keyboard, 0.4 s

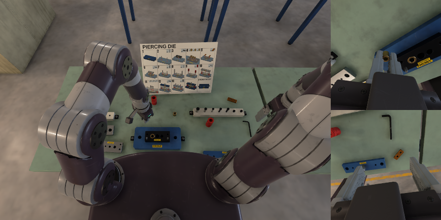R 443 620 304, 0 100 0, 100 0 1, 94. L -106 758 366, -1 100 0, 71 1 -71, 15. Base. Head -1 61. Camera 1719, 0 88 48, 100 0 0

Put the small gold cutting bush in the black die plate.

L> d75 f12 s54 x15
